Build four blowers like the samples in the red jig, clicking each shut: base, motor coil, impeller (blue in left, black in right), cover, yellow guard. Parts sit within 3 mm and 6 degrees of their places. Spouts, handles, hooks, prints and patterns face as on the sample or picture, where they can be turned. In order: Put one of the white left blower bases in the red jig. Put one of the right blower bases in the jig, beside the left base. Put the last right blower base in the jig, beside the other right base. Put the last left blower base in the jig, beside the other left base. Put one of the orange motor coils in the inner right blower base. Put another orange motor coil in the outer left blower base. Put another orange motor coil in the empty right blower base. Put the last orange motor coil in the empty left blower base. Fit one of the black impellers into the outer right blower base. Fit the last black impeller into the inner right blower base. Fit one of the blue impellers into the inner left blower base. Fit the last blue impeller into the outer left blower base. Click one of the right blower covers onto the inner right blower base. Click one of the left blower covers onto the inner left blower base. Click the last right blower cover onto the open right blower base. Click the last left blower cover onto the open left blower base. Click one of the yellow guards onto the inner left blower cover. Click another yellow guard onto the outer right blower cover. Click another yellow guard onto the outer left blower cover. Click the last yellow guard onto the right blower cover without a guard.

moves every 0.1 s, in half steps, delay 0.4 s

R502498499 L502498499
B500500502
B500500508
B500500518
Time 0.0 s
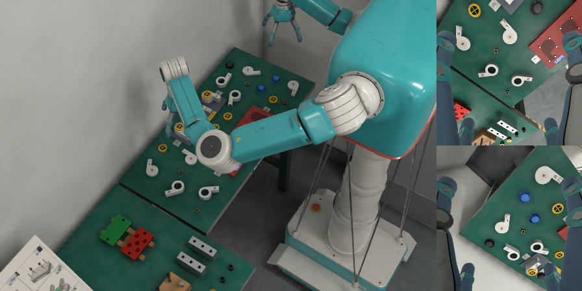C556 R533849606500600500443500418126t500427623i572500623m500572623r428500623e594819573 L453839506500600500557500582126t500573623i573500623m500427623r427500623e484788440

L501496498 B500500528
R501494496 L503496495 B500501536
B500503543
L500498498 B500504550
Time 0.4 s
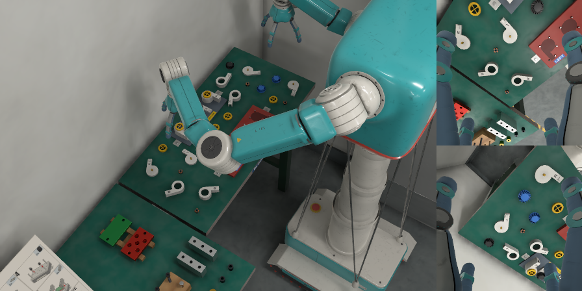C556 R531849605500600500445500416126t500427623i572500623m500572623r428500623e593819573 L453839503500600499555500583126t500573623i573500623m500427623r427500623e485788438

R498500500 B500505556
L500498498 B500507562
R500498498 B500509566
B500512570
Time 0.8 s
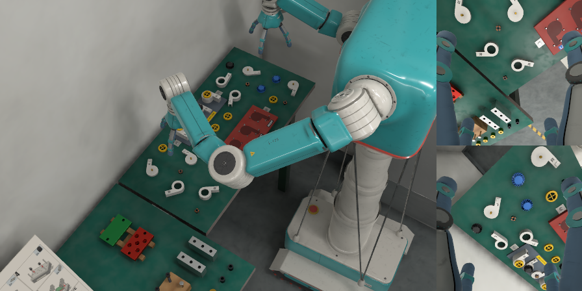C556 R521849597500600500454500411126t500427623i572500623m500572623r428500623e586819573 L454839488500600500546500589126t500573623i573500623m500427623r427500623e491788429

L500498500 B501514574
B501516577
L500498498 B502519576
B503522578
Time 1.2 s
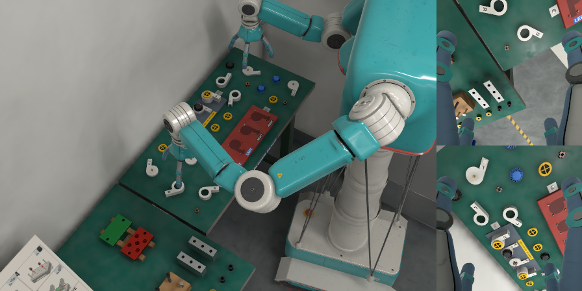C556 R504849582500600500472500404126t500427623i572500623m500572623r428500623e573819571 L460839462500600500528500596126t500573623i573500623m500427623r427500623e507788411

B504524578
R499498497 B505527570
R500498500 B504529564
B504532559
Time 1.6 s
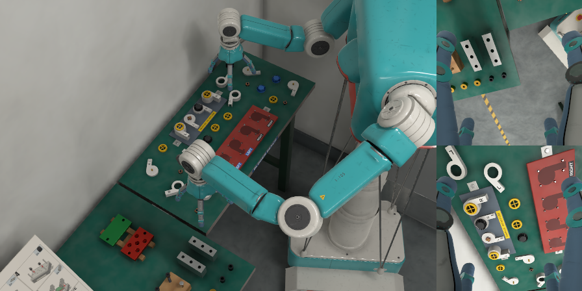C556 R487849558500600500496500400126t500427623i572500623m500572623r428500623e558819565 L473839431500600500504500600126t500573623i573500623m500427623r427500623e530788394

B503534558
B503536552
B503539542
B502541538
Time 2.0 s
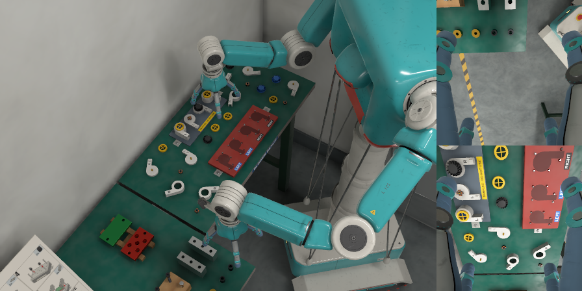C556 R475849531500600500520500402126t500427623i572500623m500572623r428500623e541819554 L492839404500600500480500598126t500573623i573500623m500427623r427500623e558788382

B502543526
B501544524
R503496500 L504496501 B501500491
B502499478
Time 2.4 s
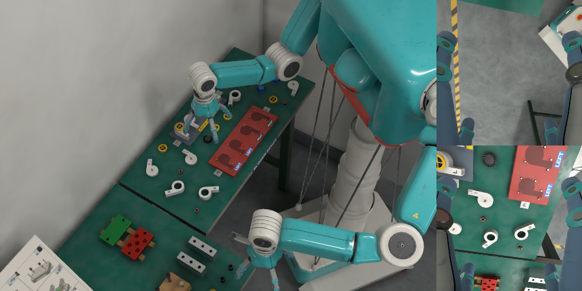C556 R469849505500600500541500409126t500427623i572500623m500572623r428500623e528819540 L513839384501600500460500591126t500573623i573500623m500427623r427500623e585788377

B502499486
hold
hold
hold
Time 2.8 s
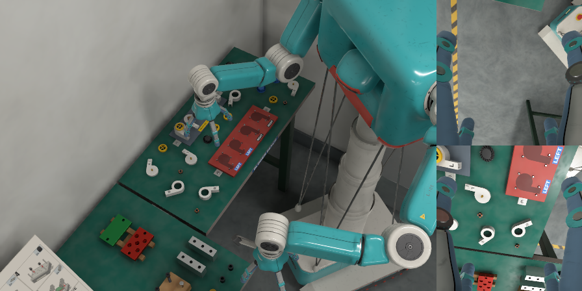C556 R470849507500600500538500408126t500427623i572500623m500572623r428500623e529819541 L511839386500600500462500593126t500573623i573500623m500427623r427500623e582787376

hold
hold
hold
hold
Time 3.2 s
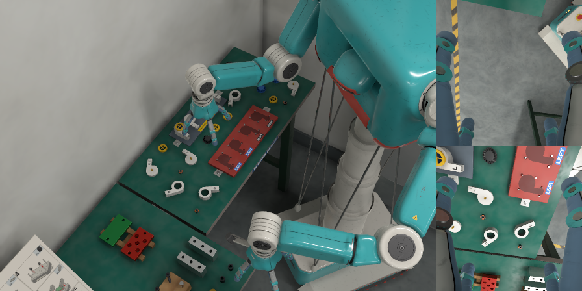C556 R469849507500600500538500408126t500427623i572500623m500572623r428500623e529819541 L510839386501600500462500593126t500573623i573500623m500427623r427500623e581788376

hold
hold
B500500500
hold
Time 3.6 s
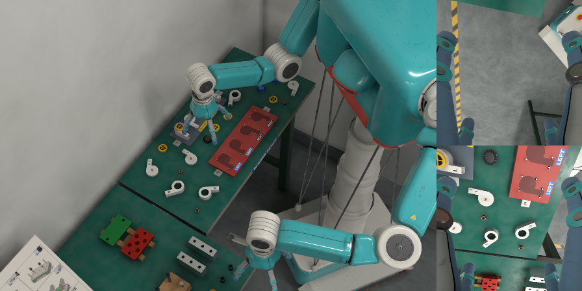C556 R469849508500600500538500407126t500427623i572500623m500572623r428500623e529819542 L509839387501600500463500593126t500573623i573500623m500427623r427500623e581788376

hold
hold
hold
B500500499
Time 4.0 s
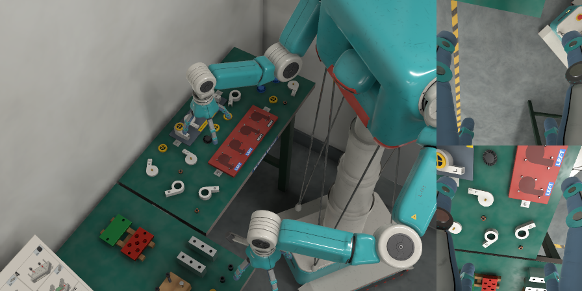C556 R469849508500600500538500407126t500427623i572500623m500572623r428500623e529819542 L509839387501600500463500593126t500573623i573500623m500427623r427500623e581788376

B500500496
B500500492
B500500491
B500499493
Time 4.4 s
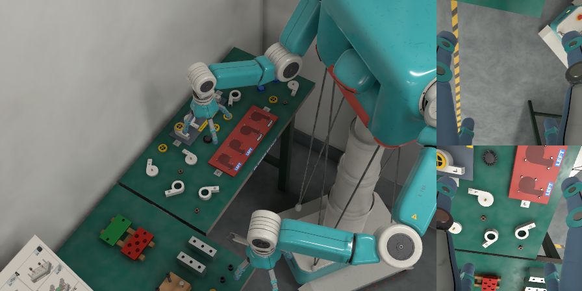C556 R469849508500600500538500407126t500427623i572500623m500572623r428500623e529819542 L509839387501600500463500593126t500573623i573500623m500427623r427500623e581788376

B502500505
B511500519
B524501536
R494500495 L497502495 B536502550
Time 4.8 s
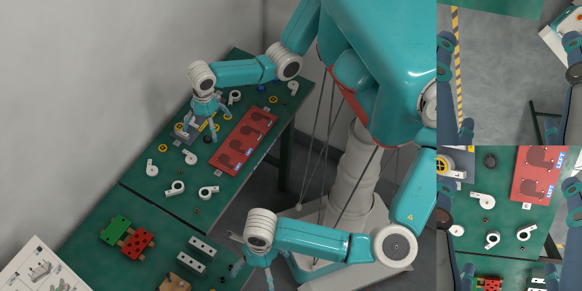C556 R469849510500600500536500407126t500427623i572500623m500572623r428500623e530819543 L507839388501600500465500594126t500573623i573500623m500427623r427500623e578788376

R494502492 B542501558
B544502560
R503496503 B539504550
B529506528
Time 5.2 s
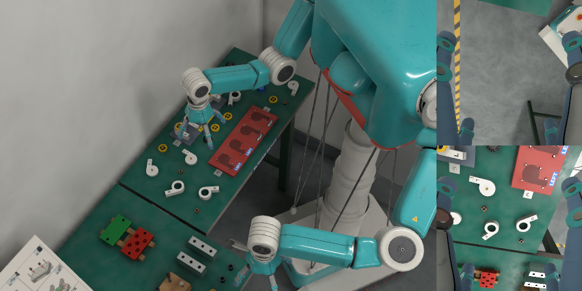C556 R463849499500600500542500409126t500427623i572500623m500572623r428500623e524819537 L509839380500600500458500591126t500573623i573500623m500427623r427500623e580788374

B517508502
R504496509 L502494506 B506509483
R505494511 B500509477
B498508480
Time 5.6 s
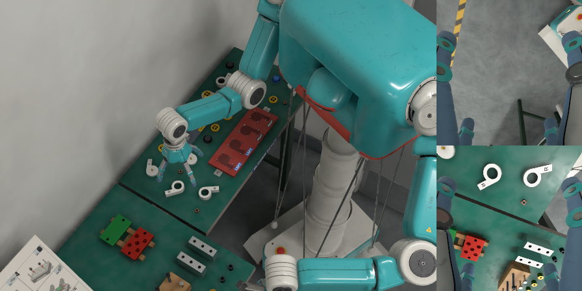C556 R449849466500600500559500420126t500427623i572500623m500572623r428500623e501819516 L518839358501600500441500581126t500573623i573500623m500427623r427500623e590788367

L502498499 B498507475
B498506466
R500498503 B498505458
R501498504 B497503452
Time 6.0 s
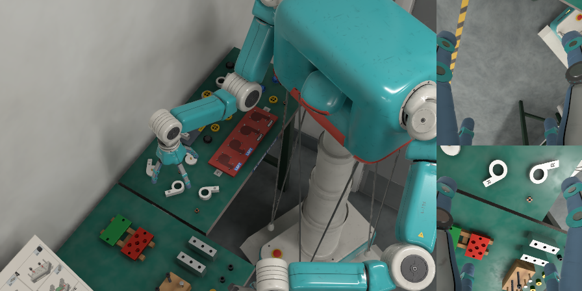C556 R447849469500600500557500418126t500427623i572500623m500572623r428500623e498819514 L512839359500600500444500583126t500573623i573500623m500427623r427500623e585788364

R501498501 L500498500 B497502446
B499499441
R499498501 L499498501 B500498435
B500496428
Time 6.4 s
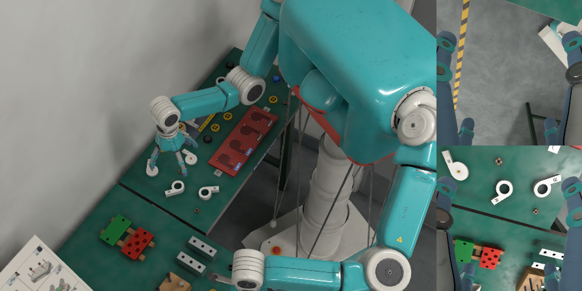C556 R445849481500600500547500412126t500427623i572500623m500572623r428500623e501819520 L498839365501600500453500588126t500573623i573500623m500427623r427500623e572788362

R500498503 L499498502 B500494424
B501491423
B501489422
L499498502 B501486421
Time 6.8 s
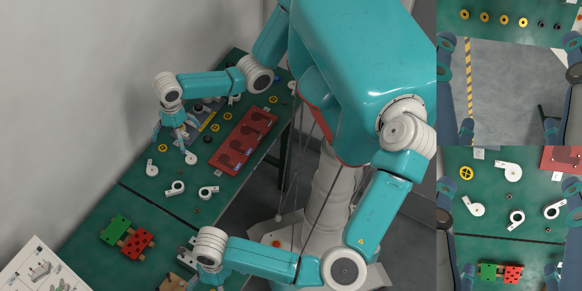C556 R446849504500600500530500405126t500427623i572500623m500572623r428500623e508819531 L476839380501600500470500595126t500573623i573500623m500427623r427500623e550788363

B501484422
B501481427
B500478431
B499475433
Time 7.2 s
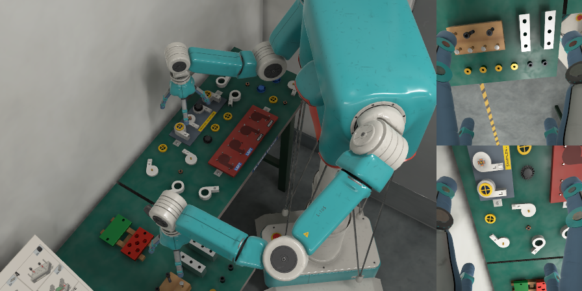C556 R453849532500600500506500400126t500427623i572500623m500572623r428500623e519819543 L452839404501600500494500600126t500573623i573500623m500427623r427500623e521788370

B499473435
B499470438
B499468444
B498465453
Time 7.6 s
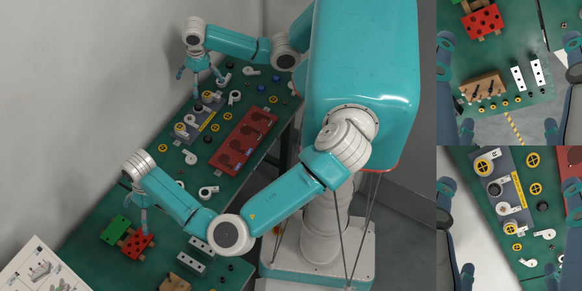C556 R465849557500600500482500402126t500427623i572500623m500572623r428500623e532819552 L433839433501600500518500598126t500573623i573500623m500427623r427500623e491788384

B498463462
B498461467
L502496500 B497459476
B496457486
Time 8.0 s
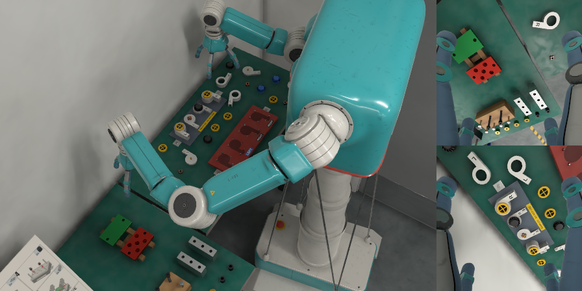C556 R479849576500600500463500407126t500427623i572500623m500572623r428500623e544819557 L423839461500600500538500593126t500573623i573500623m500427623r427500623e469788402

B496457486
B496456490
R502498500
L502498498
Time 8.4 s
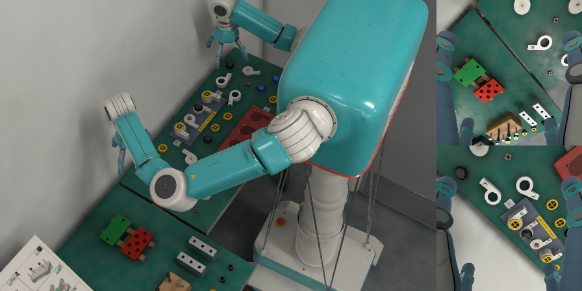C556 R486849584500600500454500411126t500427623i572500623m500572623r428500623e550819559 L419839475501600499547500588126t500573623i573500623m500427623r427500623e458788413

hold
hold
hold
hold
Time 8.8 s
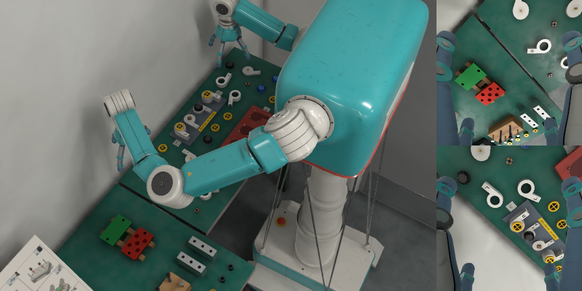C556 R487849585500600500452500412126t500427623i572500623m500572623r428500623e551819559 L418839477500600499548500588126t500573623i573500623m500427623r427500623e456788415

hold
hold
hold
B500500500
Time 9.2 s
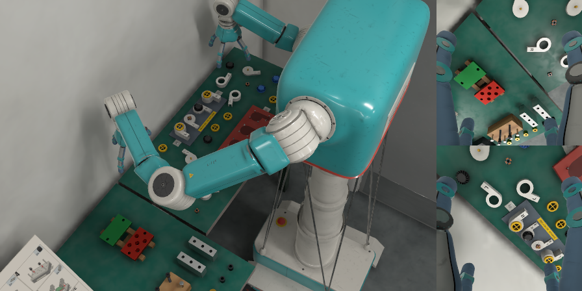C556 R488849585500600500452500412126t500427623i572500623m500572623r428500623e551819559 L419839477500600500548500587126t500573623i573500623m500427623r427500623e456788415

E491500
E470500
R506496499 L503496504 E439499
E406499
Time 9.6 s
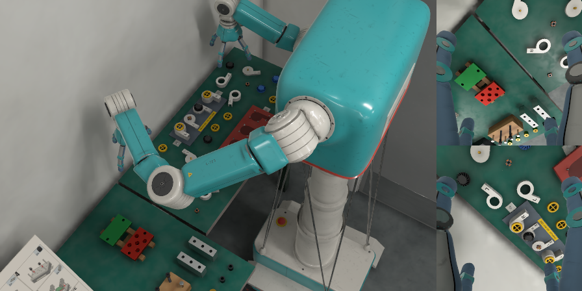C556 R488849585500600500452500413126t500427623i572500623m500572623r428500623e552819559 L419839478500600500549500587126t500573623i573500623m500427623r427500623e455788415

R504496499 L503496497 E378498
R496500500 L498498495 E360498
E353498
E358498
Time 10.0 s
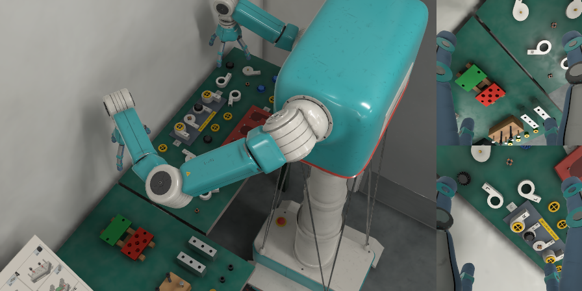C556 R488849585500600500452500413126t500427623i572500623m500572623r428500623e552819559 L419839479500600500549500587126t500573623i573500623m500427623r427500623e455788416

E375499
E402499
E438499
hold
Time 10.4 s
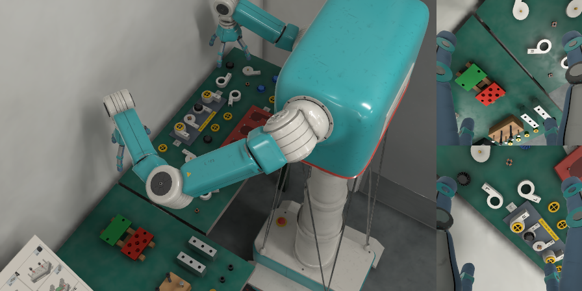C556 R488849585500600500451500413126t500427623i572500623m500572623r428500623e552819559 L418839478501600500549500587126t500573623i573500623m500427623r427500623e455787415

hold
R502496498
hold
hold
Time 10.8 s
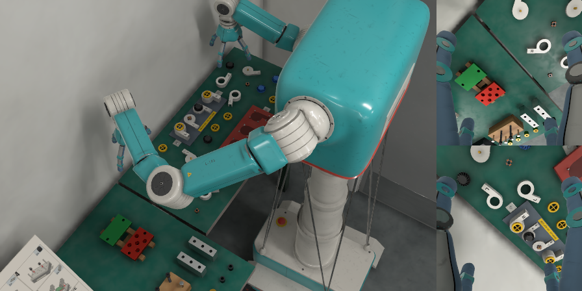C556 R488849585500600500451500413126t500427623i572500623m500572623r428500623e552819559 L419839478500600500549500587126t500573623i573500623m500427623r427500623e455787415

L502498500
hold
E511500
E536500
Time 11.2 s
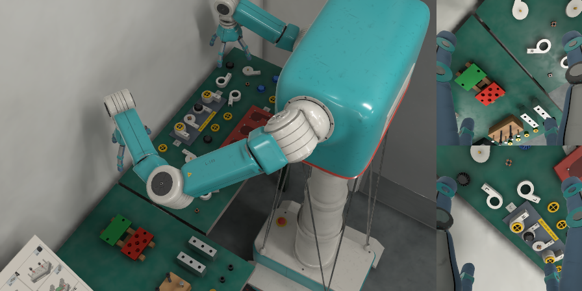C556 R488849585500600500451500413126t500427623i572500623m500572623r428500623e552819559 L419839478500600500549500587126t500573623i573500623m500427623r427500623e455787415

E570499
E601498
E620497
E623497
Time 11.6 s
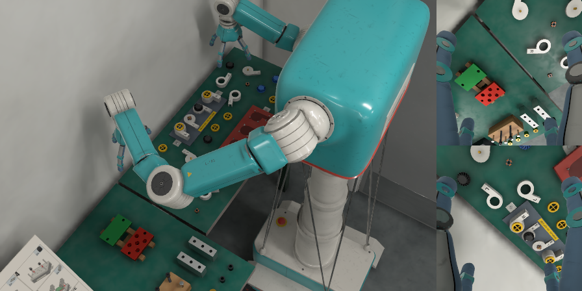C556 R488849585500600500451500413126t500427623i572500623m500572623r428500623e552819559 L419839478500600500549500587126t500573623i573500623m500427623r427500623e455788415

E609498
E580498
E546499
hold
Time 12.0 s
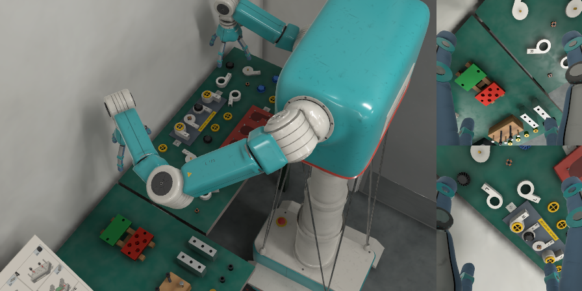C556 R488849585500600500451500413126t500427623i572500623m500572623r428500623e552819559 L419839478500600500549500587126t500573623i573500623m500427623r427500623e455788415

hold
hold
hold
hold
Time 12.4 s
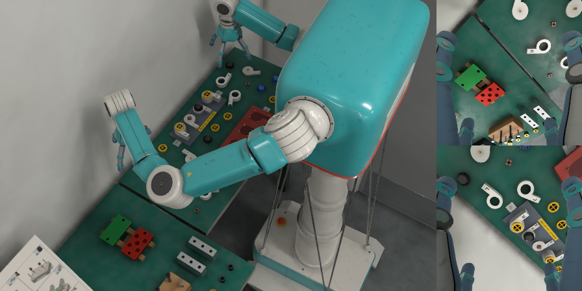C556 R488849585500600500451500413126t500427623i572500623m500572623r428500623e552819559 L419839478500600500549500587126t500573623i573500623m500427623r427500623e455788415

hold
Re504500509
R500496500e510500534
Re517500556
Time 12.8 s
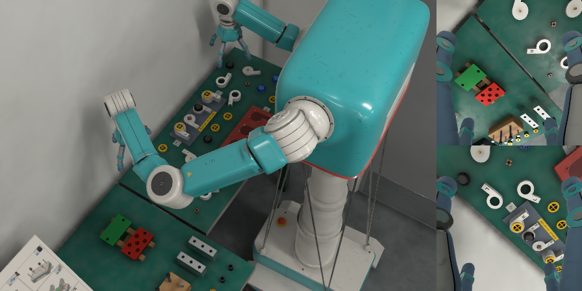C556 R488849585500600500451500413126t500427623i572500623m500572623r428500623e552819559 L419839478500600500549500587126t500573623i573500623m500427623r427500623e455788415

Re519496562
Re519490562
Re517486563
R501498497e515482562
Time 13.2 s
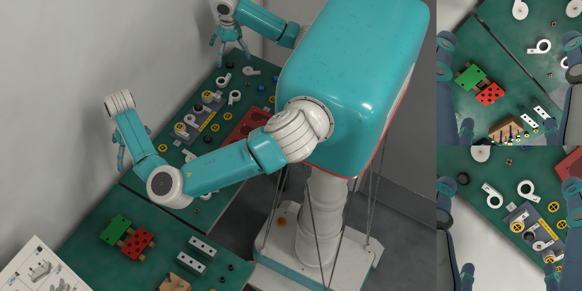C556 R488849585500600500451501413126t500427623i572500623m500572623r428500623e554819566 L419839478500600500549500587126t500573623i573500623m500427623r427500623e455788415

Re512476562
Re509470561
Re506464560
R502496499498500501500e505460559
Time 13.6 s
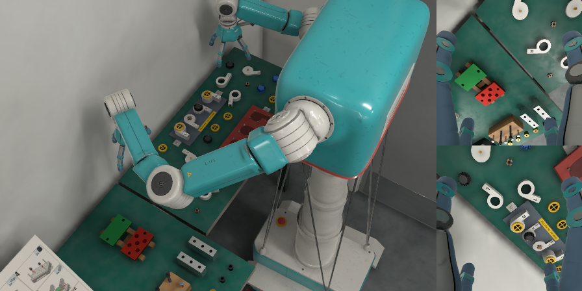C556 R488849585501600501451501413126t500427623i572500623m500572623r428500623e557817576 L419839478500600500549500587126t500573623i573500623m500427623r427500623e455788415

Re503456555
Re498452552
Re496448548
R502496499500498500500t500507500i494500500m500494500r506500500e495450539 L505496497500498500500t500493500i493500500m500507500r507500500
